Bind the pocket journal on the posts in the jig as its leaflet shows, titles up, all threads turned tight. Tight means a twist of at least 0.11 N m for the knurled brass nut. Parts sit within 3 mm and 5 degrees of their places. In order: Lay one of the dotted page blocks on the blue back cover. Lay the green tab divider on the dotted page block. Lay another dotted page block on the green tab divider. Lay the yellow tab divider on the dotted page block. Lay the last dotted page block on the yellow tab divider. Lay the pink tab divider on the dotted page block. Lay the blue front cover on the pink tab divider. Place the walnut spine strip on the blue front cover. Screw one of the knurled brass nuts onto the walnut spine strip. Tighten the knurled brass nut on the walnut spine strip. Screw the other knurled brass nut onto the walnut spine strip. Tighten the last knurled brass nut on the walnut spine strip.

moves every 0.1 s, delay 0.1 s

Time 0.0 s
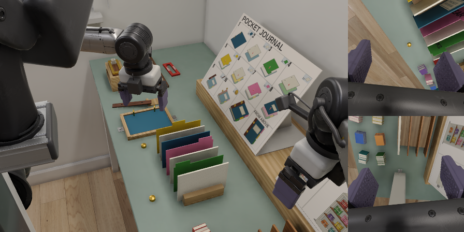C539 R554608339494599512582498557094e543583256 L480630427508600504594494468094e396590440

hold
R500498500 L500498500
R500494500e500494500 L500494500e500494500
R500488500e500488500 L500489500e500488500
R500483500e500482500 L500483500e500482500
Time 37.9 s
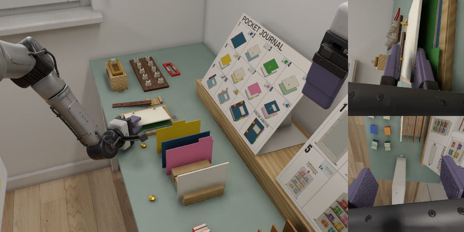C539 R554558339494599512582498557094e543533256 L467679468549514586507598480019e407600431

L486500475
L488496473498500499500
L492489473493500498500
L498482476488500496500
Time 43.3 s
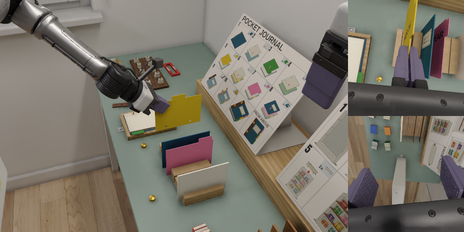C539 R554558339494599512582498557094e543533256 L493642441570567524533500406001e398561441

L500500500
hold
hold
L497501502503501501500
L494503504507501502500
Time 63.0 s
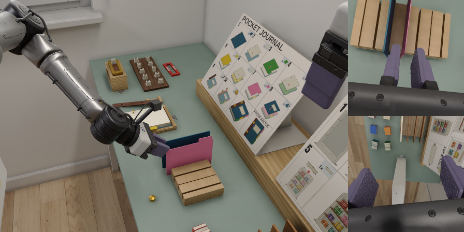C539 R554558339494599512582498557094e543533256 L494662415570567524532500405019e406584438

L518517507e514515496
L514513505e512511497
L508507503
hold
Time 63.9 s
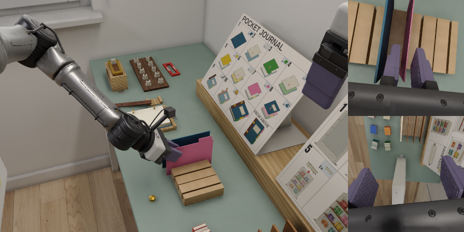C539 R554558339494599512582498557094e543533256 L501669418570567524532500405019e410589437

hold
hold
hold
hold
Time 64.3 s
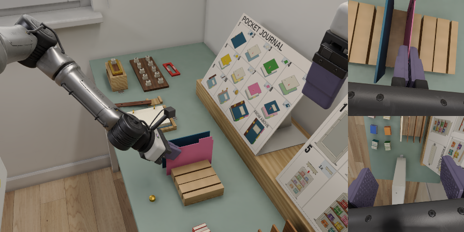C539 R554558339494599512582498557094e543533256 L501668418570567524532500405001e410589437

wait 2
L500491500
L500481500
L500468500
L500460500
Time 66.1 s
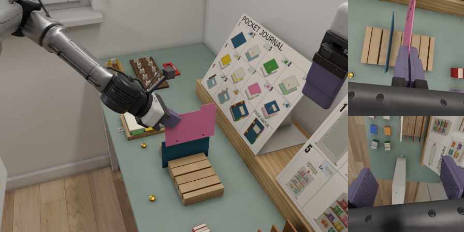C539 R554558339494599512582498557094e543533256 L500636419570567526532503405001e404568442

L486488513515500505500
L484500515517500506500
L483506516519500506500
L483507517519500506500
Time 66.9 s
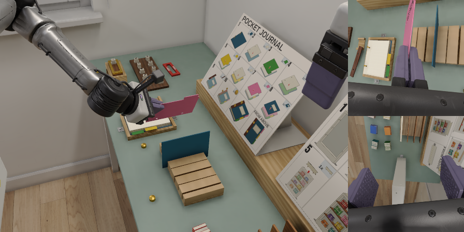C539 R554558339494599512582498557094e543533256 L487636431559557557527553420001e401567441

L483510519519499506500
L483515522519500506500
L483521526519500506500
L483526530519500507500
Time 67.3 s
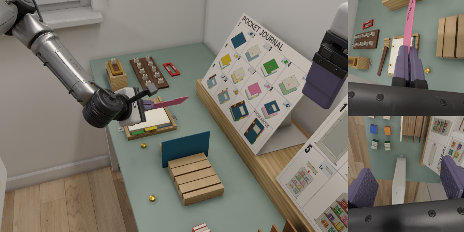C539 R554558339494599512582498557094e543533256 L480642440554544571521575437001e401570441

L484532534519500507500
L483537537519500507500
L483538538519500506500
L483538538518500506500
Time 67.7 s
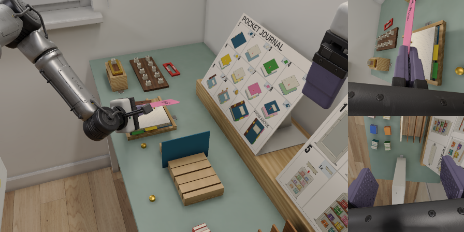C539 R554558339494599512582498557094e543533256 L473656455551528581513591460001e403580439

L485538536517500506500e512531492
L487537532515499505500
L492530522509499503500
L495523512
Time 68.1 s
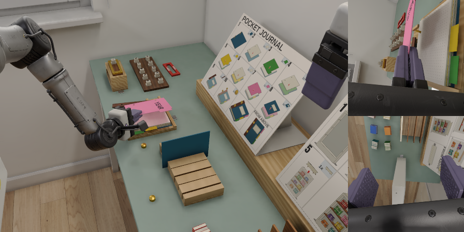C539 R554558339494599512582498557094e543533256 L468671468549514586507598480001e407592435

L497513505500500500500
L499505501500500500500
hold
hold
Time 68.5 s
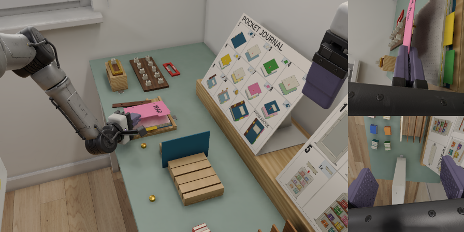C539 R554558339494599512582498557094e543533256 L467674469549514586507598480001e408595434

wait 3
L500501500
L500503500
L500504500
L500505499
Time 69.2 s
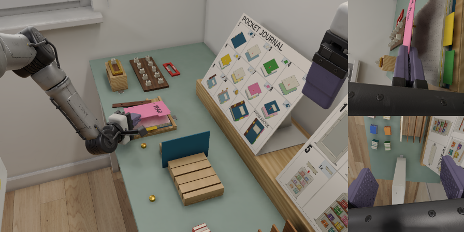C539 R554558339494599512582498557094e543533256 L467675469549514586507598480001e408595434

L500505499
L500505499
L500505500
L500505500
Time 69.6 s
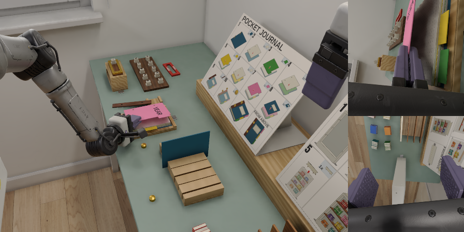C539 R554558339494599512582498557094e543533256 L467677469549514586507598480001e409597433

L500504500
hold
hold
hold
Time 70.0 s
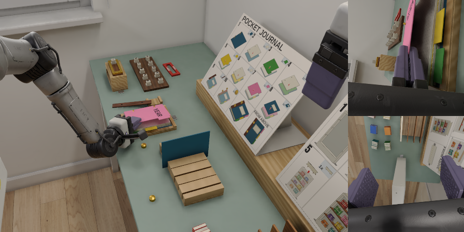C539 R554558339494599512582498557094e543533256 L467678469549514586507598480001e409598433

L500500500500500500512
hold
hold
hold
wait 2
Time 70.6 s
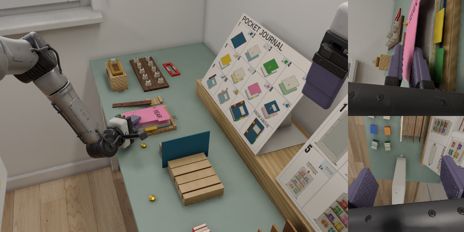C539 R554558339494599512582498557094e543533256 L467678469549514586507598480013e409598433

L498500496
L493500488
L488500480
L485500475
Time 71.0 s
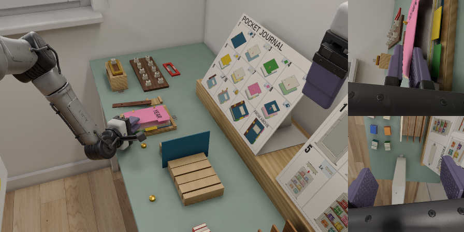C539 R554558339494599512582498557094e543533256 L465678465549514586507598480013e408598433

L487496474498500499500
L492488474494500498500
L499482476488500496500
L505478479484500494500
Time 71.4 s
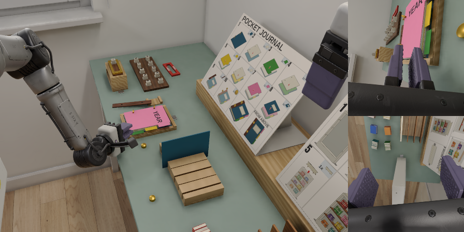C539 R554558339494599512582498557094e543533256 L461674454550520584509595472013e404593434

L510480481483500494500
L512485483482500494500
L514490484482500493503
L514493484482500493500
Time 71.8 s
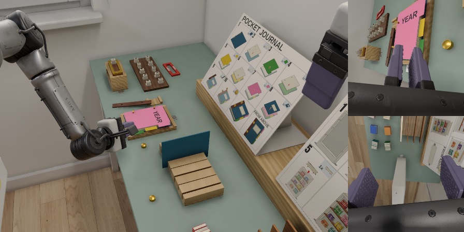C539 R554558339494599512582498557094e543533256 L466667447552536577518584449013e402584437

L515494484482500494500
L515494484481500494500
L515494484481501494500
L514494484482501493500
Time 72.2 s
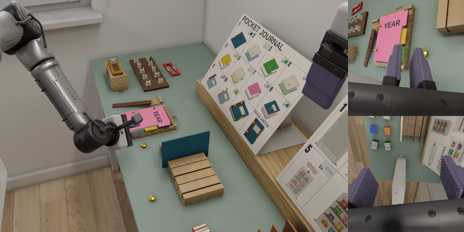C539 R554558339494599512582498557094e543533256 L472665440556551566524566429016e401580439

L515494483482500493500
L515494483482500494500
L515493483482500494503
L515493484482500494500
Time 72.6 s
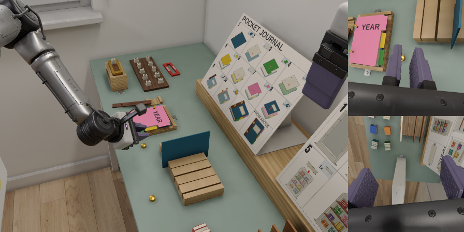C539 R554558339494599512582498557094e543533256 L478662433561560552529543415016e401576440

L515493484482500494500
L515493484482500494500
L514493484482500494500
L513493484483501494500
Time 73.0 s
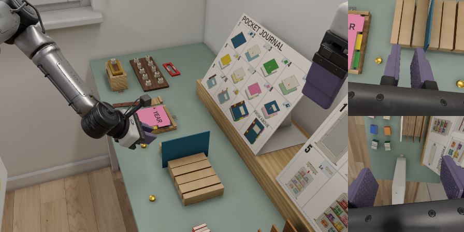C539 R554558339494599512582498557094e543533256 L484659426566566535532518407019e401574440

L511494486485501495500
L509495490489500496500
L505497494494500497500
L502499498
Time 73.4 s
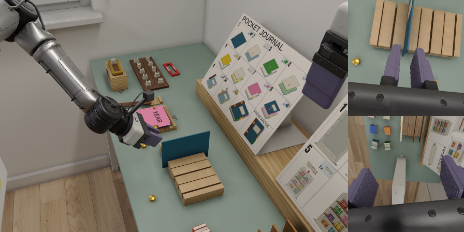C539 R554558339494599512582498557094e543533256 L487657422570567524532500405019e401573440

L500500500499500500500
hold
hold
hold
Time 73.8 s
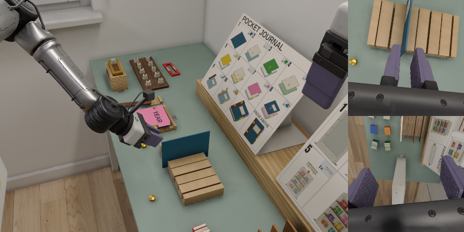C539 R554558339494599512582498557094e543533256 L487657422570567524532500405019e401573440

L506506502
L513512504
L519517506
L520519506
L518517506
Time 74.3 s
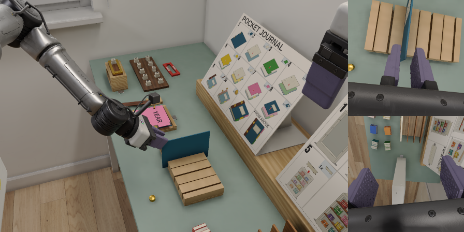C539 R554558339494599512582498557094e543533256 L493662424570567524532500405019e405580439

L514513504e512512498
L508507503
hold
hold
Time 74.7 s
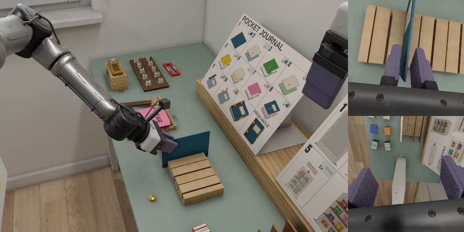C539 R554558339494599512582498557094e543533256 L498667425570567524532500405019e408583439

L499500500500500500481
hold
L500500500
hold
hold
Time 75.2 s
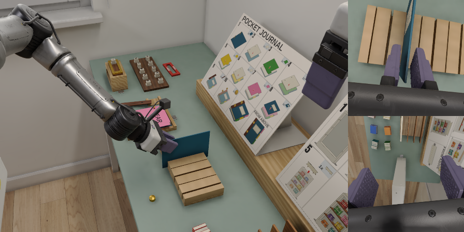C539 R554558339494599512582498557094e543533256 L498667425570567524532500405014e408583439

hold
hold
hold
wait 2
L500492500
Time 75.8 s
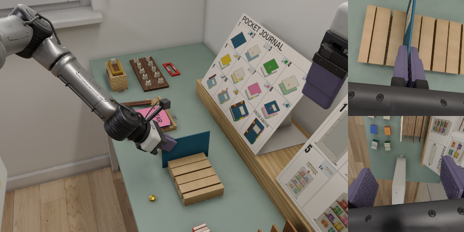C539 R554558339494599512582498557094e543533256 L498667425570567524532500405002e408583439

L500482500
L500468500
L500459500
L500455500
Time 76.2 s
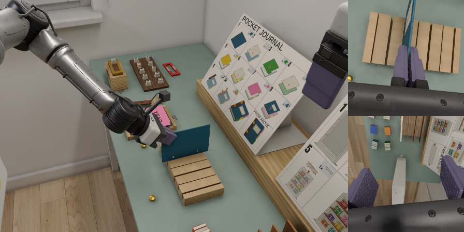C539 R554558339494599512582498557094e543533256 L498656425570567524532500405002e405576440

L500458501
L501467501
L501477500
L501488500
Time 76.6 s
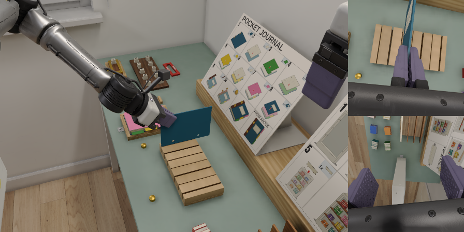C539 R554558339494599512582498557094e543533256 L498642425570567524532500405002e402567442

L500496500
hold
hold
L497502502504500501500
L494503505508500503500
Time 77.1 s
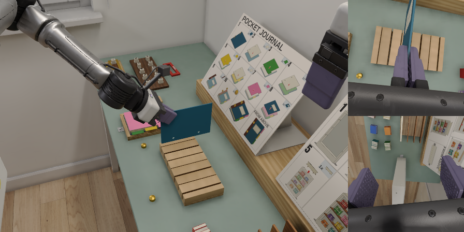C539 R554558339494599512582498557094e543533256 L498641425570567524532500405002e402566442

L489505509512500504500
L486506512516500505500
L484507514519500506500
L483507514519500507500
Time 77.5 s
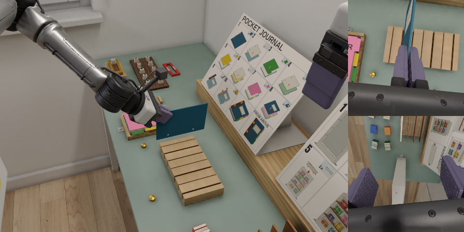C539 R554558339494599512582498557094e543533256 L493643429566565537532520407002e401567441

L483507514519500507500
L483506514519500507500
L484506513520500506500
L484507514520500506500
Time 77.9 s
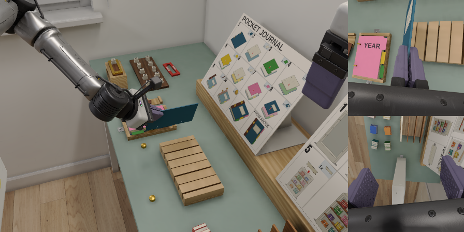C539 R554558339494599512582498557094e543533256 L486646435560559553528547416002e401569441

L484508515520500507500
L483510518519499507500
L484513521519500506500
L484517524519500506500
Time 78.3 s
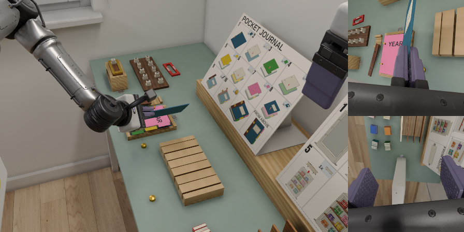C539 R554558339494599512582498557094e543533256 L479649442555547569523571433002e402573440

L485521527520500507500
L486524530520499507500
L486526532519500507500
L486526532519500506500
